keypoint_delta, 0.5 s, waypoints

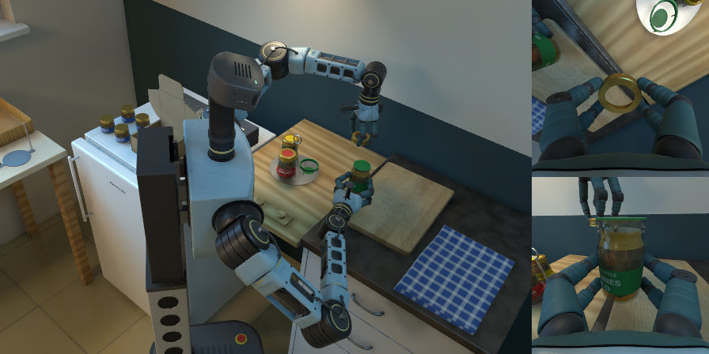R 331 995 1177, 44 0 90, 90 0 -44, 49, tips 20 -32 130, 19 34 131, -19 33 131, -19 -32 131. L 354 932 1336, 0 100 1, -20 0 98, 42, tips 19 28 130, 19 -30 131, -19 -30 131, -19 29 131. Base. Camera 1158, 3 64 77, 100 -5 0

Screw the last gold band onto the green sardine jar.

R500500499514499494487499507t500540481i498443464m498443464r498556465 L478448375505504462502495493t500489497i500519495m500520495r500481495 B500500500
